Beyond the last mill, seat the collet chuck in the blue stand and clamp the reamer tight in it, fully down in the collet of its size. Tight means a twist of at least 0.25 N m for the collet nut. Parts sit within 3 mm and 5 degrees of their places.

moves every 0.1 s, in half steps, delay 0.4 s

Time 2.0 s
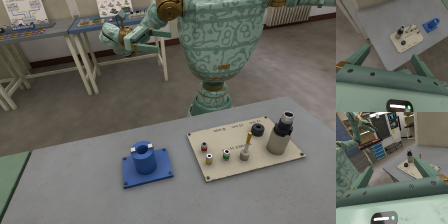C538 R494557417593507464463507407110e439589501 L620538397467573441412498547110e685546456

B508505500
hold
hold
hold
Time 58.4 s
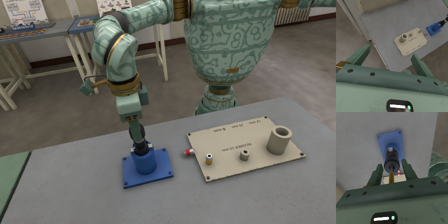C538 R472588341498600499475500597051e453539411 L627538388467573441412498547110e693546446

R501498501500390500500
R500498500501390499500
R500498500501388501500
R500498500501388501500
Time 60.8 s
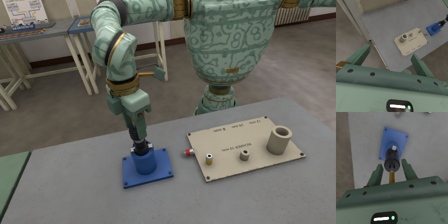C538 R472588341498600500567501426049e454530411 L627538388467573441412498547110e693546446

R500498503499546499500
R500498503499586499500
R500498500499606499500
R500498500500610500500
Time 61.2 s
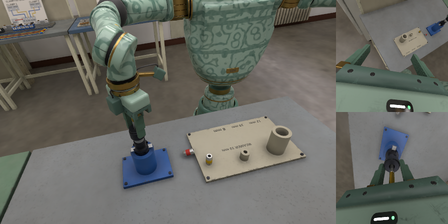C538 R472588341498600500567502425040e454530411 L627538388467573441412498547110e693546446

R500498500497610500500
R500498500497612500500
R500500500497612500500
R500500500497610500500
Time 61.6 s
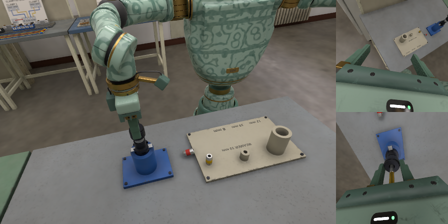C538 R472588341498600501512501401040e454531411 L627538388467573441412498547110e693546446

R500500500499610501500
R500500500499612501500
R499500499497612503500
R499500499497612503500
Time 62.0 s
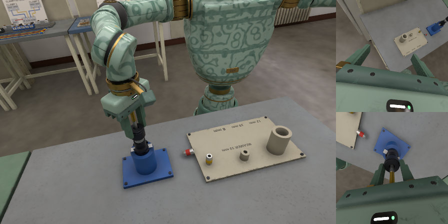C538 R472588341499600501437500423040e454532411 L627538388467573441412498547110e693546446

R499500499499610501500
R499500499499612501500
R497500500499610501500
R497500500499610501500
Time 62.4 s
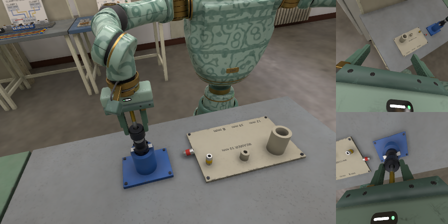C538 R472588341499600500400499492040e454534411 L627538388467573441412498547110e693546446

R497500500499612501500
R497500500499612501500e500518500
R499500501499610501500
R499502501499612501500
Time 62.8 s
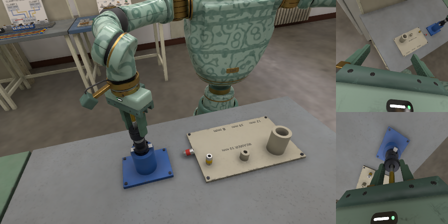C538 R472588341499600500425499566040e453536411 L627538388467573441412498547110e693546446

R499502501500612500500
R499502501500612500500
R499502501500612500500
R497502503499610501500
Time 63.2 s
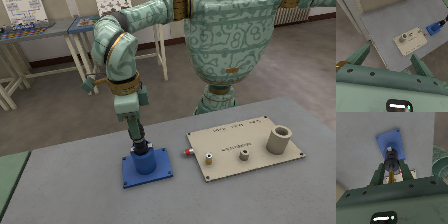C538 R472588341498600499495500600040e453540411 L627538388467573441412498547110e693546446

R497502503499610501500
R497502503499604501500
R497502503499566501500
R497502503500526500500
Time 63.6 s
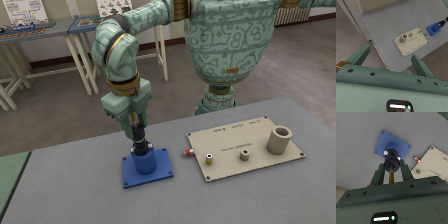C538 R472588341498600500569501572040e454542410 L627538388467573441412498547110e693546446

hold
hold
R497502503500500503511
hold
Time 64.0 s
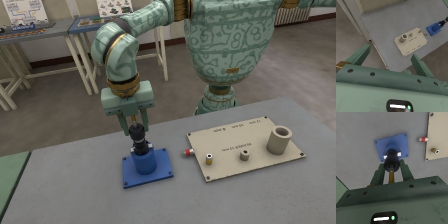C538 R472588341498600499598502521040e454544410 L627538388467573441412498547110e693546446

hold
hold
R501498501500492500500
R501498501501454499500
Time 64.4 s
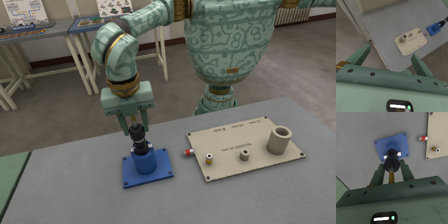C538 R472588341498600500598502520051e454545410 L627538388467573441412498547110e693546446

R500498500501414499500
R500498500500394500500
R500498500500390500500
R501498501501388499500
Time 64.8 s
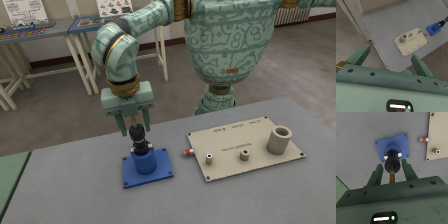C538 R472588341498600500597502525051e454545411 L627538388467573441412498547110e693546446

R500498500501388499500
R500500500500390500500
R500498500500390500500
R501498501501388501500
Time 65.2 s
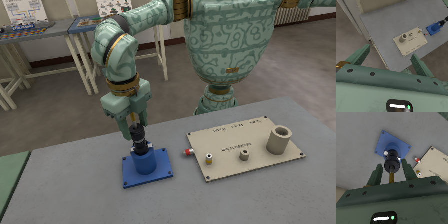C538 R472588341498600500552501585051e454542411 L627538388467573441412498547110e693546446

R501498501500390500500
R501500501500390500500
R499498501500388500500
R499498501501388501500
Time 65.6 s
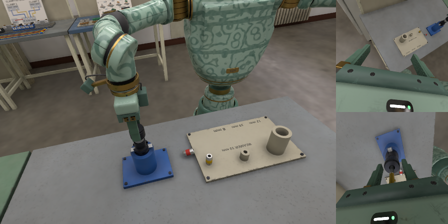C538 R472588341498600500475500597051e453539411 L627538388467573441412498547110e693546446

R500498500501390499500
R500498500501390499500
R500498500500388500500
R500498500500388500500
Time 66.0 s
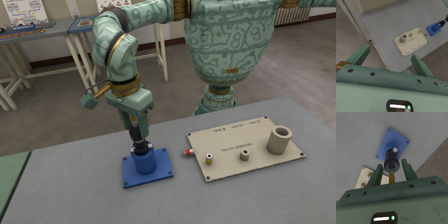C538 R472588341498600500413498549051e453537411 L627538388467573441412498547110e693546446

R500498500500390500500
R500498500500388500500
R500500503501388501500
R499500501501388501500
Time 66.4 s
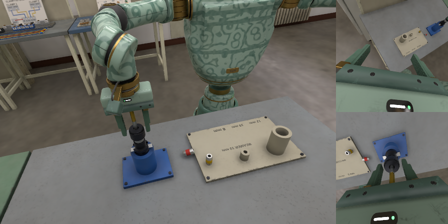C538 R472588341498600500404498471051e453534411 L627538388467573441412498547110e693546446

R500498500503390500500
R500498500501390499500
R501498501500390500500
R499498501500390500500
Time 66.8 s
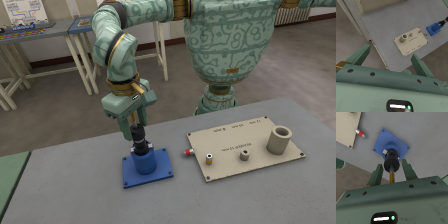C538 R472588341498600500455498411051e453532411 L627538388467573441412498547110e693546446

R499498501501396501500
R500498500501434501500
R501500501500474500500
hold
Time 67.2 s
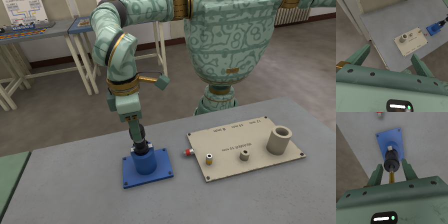C538 R472588341498600499533500405051e454531411 L627538388467573441412498547110e693546446

R499500501500500500460
R500498500500500500460
R500498500500502500460
hold
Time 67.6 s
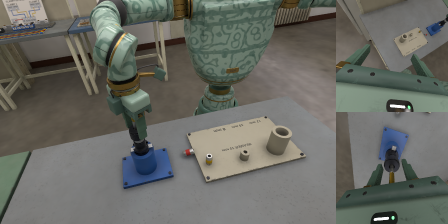C538 R472588341498600499567501426051e454530411 L627538388467573441412498547110e693546446

R500498500500508500500
R500498500500544500500
R501498501499584499500
R501498501499606499500
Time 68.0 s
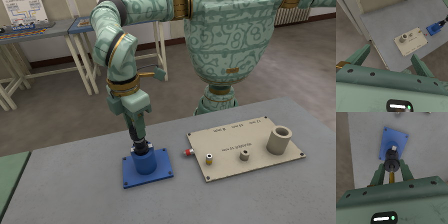C538 R472588341498600500567501425040e454530411 L627538388467573441412498547110e693546446

R500500500499610499500
R500500500497610500500
R500500500497612500500
R500500500497612500500
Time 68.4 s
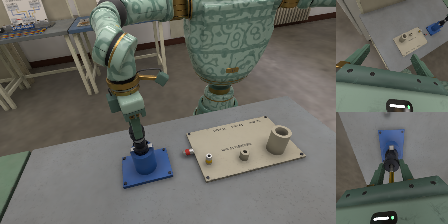C538 R472588341498600500532501405040e454530411 L627538388467573441412498547110e693546446

R500500500497612500500
R500500500497610500500
R500500500499610501500
R499500499499610501500
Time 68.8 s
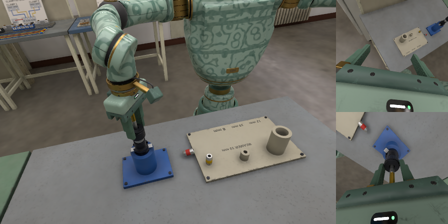C538 R472588341498600501453500412040e454532411 L627538388467573441412498547110e693546446

R499500499497612503500
R499500499497612503500
R497500500499612501500
R497500500499610501500
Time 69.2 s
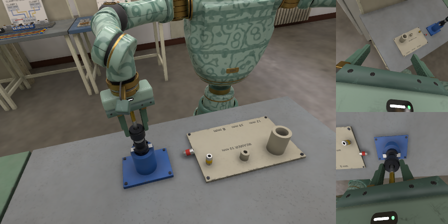C538 R472588341499600501404499472040e454534411 L627538388467573441412498547110e693546446

R497500500499610501500e501518496
R497500500499610501500
R499500501499612501500
R499500501499612501500
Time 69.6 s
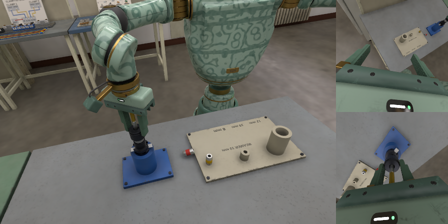C538 R472588341499600500414499550040e453536411 L627538388467573441412498547110e693546446

R499502501500612500500
R499502501500610500500
R499502501500612500500
R497502503499612501500
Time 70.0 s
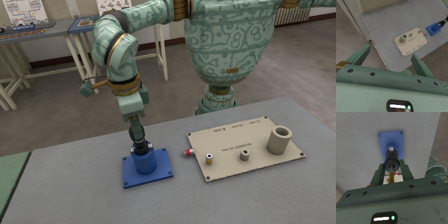C538 R472588341498600499476500597040e453539411 L627538388467573441412498547110e693546446

R497502503499610501500
R497502503499610501500
R497502503499604501500
R497502503499566501500
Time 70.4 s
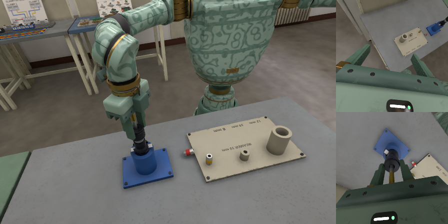C538 R472588341498600500554501584040e454541410 L627538388467573441412498547110e693546446

R497502503500526500500
hold
hold
R499502501500498503511
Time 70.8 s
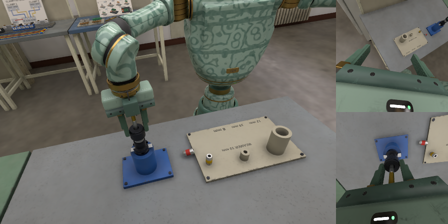C538 R472588341498600500597502525040e454544410 L627538388467573441412498547110e693546446

hold
hold
hold
hold
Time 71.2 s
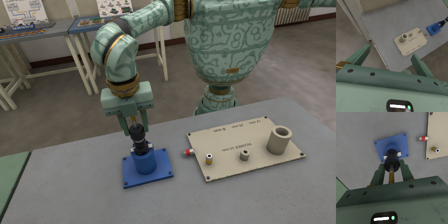C538 R472588341499600500598501520040e454545410 L627538388467573441412498547110e693546446

hold
hold
R500498503500500500500
R500498503500492500500
R500498500500456500500
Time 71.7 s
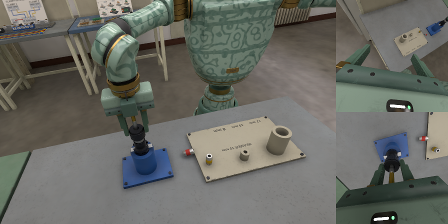C538 R472588341498600500598502520051e454545410 L627538388467573441412498547110e693546446

R500498500500414500500
R500498500501394499500
R500498500501390499500
R500498500501388499500
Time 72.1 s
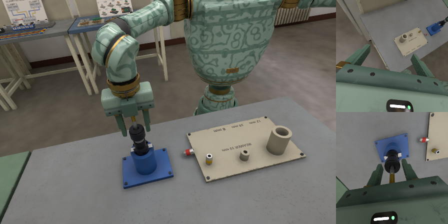C538 R472588341498600500597502526051e454545411 L627538388467573441412498547110e693546446

R500498500500388500500
R500500503500390500500
R501498501500390500500
R500498500500388500500
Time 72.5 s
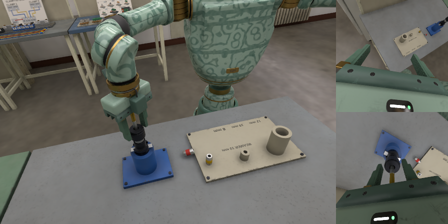C538 R472588341498600500553501585051e454542411 L627538388467573441412498547110e693546446

R500498500501388501500
R499500501501390501500
R500498500501390499500
R500498500501390499500
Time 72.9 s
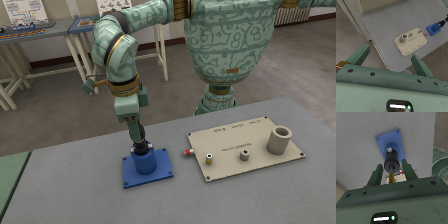C538 R472588341498600500474500597051e453539411 L627538388467573441412498547110e693546446

R501498501500388500500
R501498501500390500500
R499498501500390500500
R499498501500390500500
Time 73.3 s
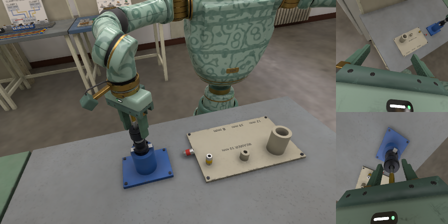C538 R472588341498600500413498549051e453537411 L627538388467573441412498547110e693546446

R500500500501388501500
R500498500503388500500
R500498500501390499500
R500498500500390500500
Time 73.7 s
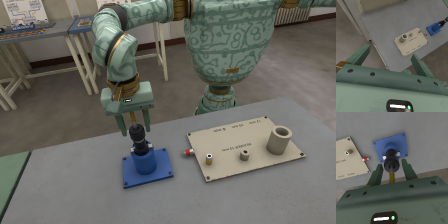C538 R472588341498600500404498471051e453534411 L627538388467573441412498547110e693546446

R501498501500388500500
R501500501501390501500
R500500500501390501500
R499498501503388500500
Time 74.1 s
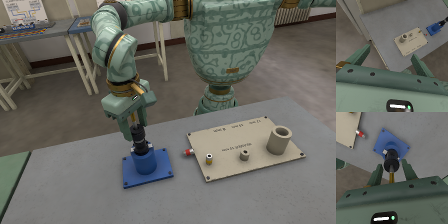C538 R472588341498600500454499411051e454533411 L627538388467573441412498547110e693546446

R499498501501396499500
R500498500500434500500
hold
R501500501500496500500
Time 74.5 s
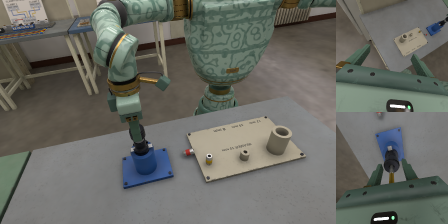C538 R472588341497600500533500406051e454531411 L627538388467573441412498547110e693546446

R499500501500500500460
R499498501500500500460
R499498501500502500461
hold
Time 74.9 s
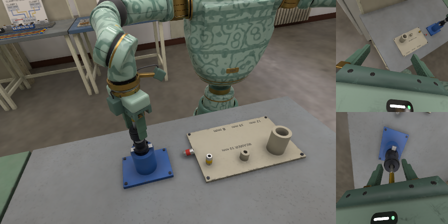C538 R472588341498600500567501426051e454530411 L627538388467573441412498547110e693546446

R500498500500508500500
R500498500500544500500
R500498500500586500500
R500498500499608499500
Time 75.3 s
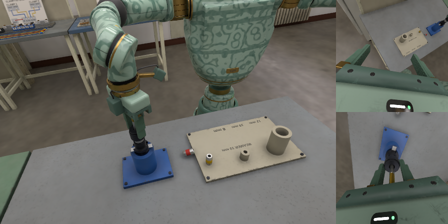C538 R472588341498600500567501426040e454530411 L627538388467573441412498547110e693546446

R500498500497610500500
R500498500497610500500
R500498500497610500500
R500498500497612500500
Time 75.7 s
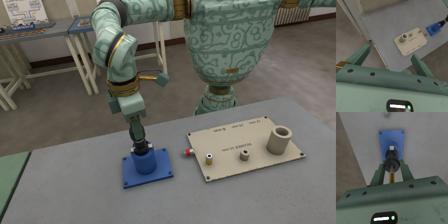C538 R472588341498600500531501405040e454530411 L627538388467573441412498547110e693546446

R500500500497612500500
R500500500497610500500
R500500500499612501500
R499500499499610501500
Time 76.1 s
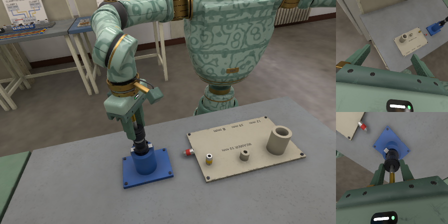C538 R472588341498600501463500407040e454532411 L627538388467573441412498547110e693546446

R499500499497612503500
R499500499497612503500
R497500500499612501500
R497500500499612501500
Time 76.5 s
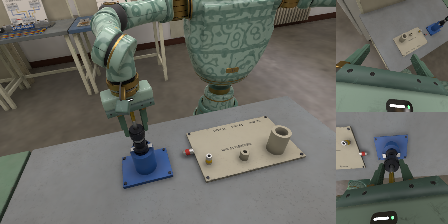C538 R472588341499600501404499472040e454534411 L627538388467573441412498547110e693546446

R497500500499610501500
R499500501499610501500e501518496
R499500501499612501500
R499500501500612500500
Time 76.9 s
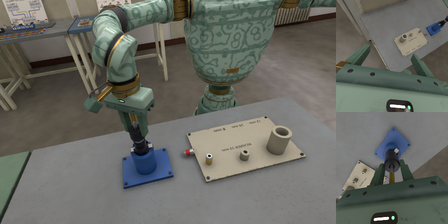C538 R472588341499600500414499550040e453536411 L627538388467573441412498547110e693546446

R499500501500610500500
R499500501500612500500
R499500501499610501500
R499500501499610501500
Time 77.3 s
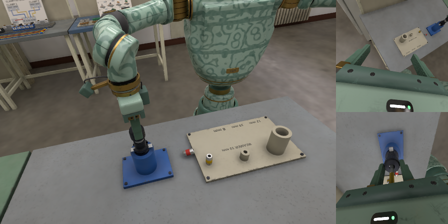C538 R472588341498600500476500597040e453539411 L627538388467573441412498547110e693546446

R499502501499610501500
R497502503497612500500
R497502503499604501500
R497502503499566501500
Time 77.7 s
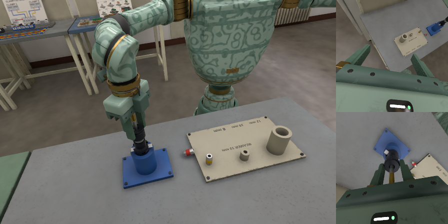C538 R472588341498600500553501585040e454541411 L627538388467573441412498547110e693546446

hold
R497502503500504500500
hold
hold
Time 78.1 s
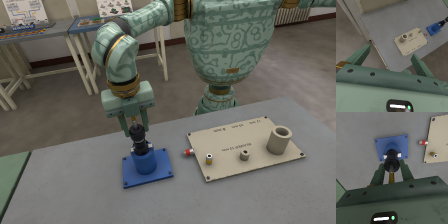C538 R472588341498600500597502525040e454544410 L627538388467573441412498547110e693546446

R497502503501500501511
hold
hold
R501498501
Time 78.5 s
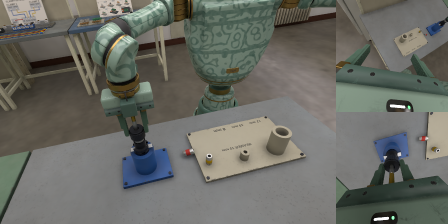C538 R472588341499600499598501520040e454545411 L627538388467573441412498547110e693546446

R501498501500490500500
R501498501500454500500
R500498500500414500500
R500498500500394500500
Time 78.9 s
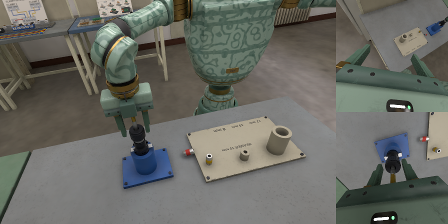C538 R472589341498600500598502520051e454545411 L627538388467573441412498547110e693546445

R500498500500390500500
R500498500500390500500
R500498500500390500500
R499498501501388501500
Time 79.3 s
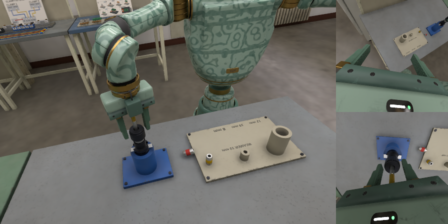C538 R472589341498600500581502558051e454543411 L627538388467573441412498547110e693546446

R500498503503388500500
R500498500501390499500
R500498500500390500500
R500500500500390500500
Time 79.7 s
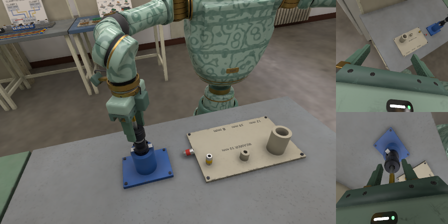C538 R472589341498600499515501599051e453541411 L627538388467573441412498547110e693546446

R501498501500390500500
R500498500500388500500
R499498501501388501500
R500498500503390500500
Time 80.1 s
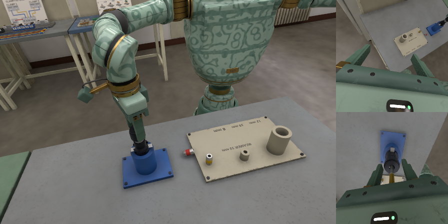C538 R472589341498600500439499579051e453538411 L627538388467573441412498547110e693546446

R500498500501390499500
R500498500501390499500
R500500503500390500500
R501498501500388500500
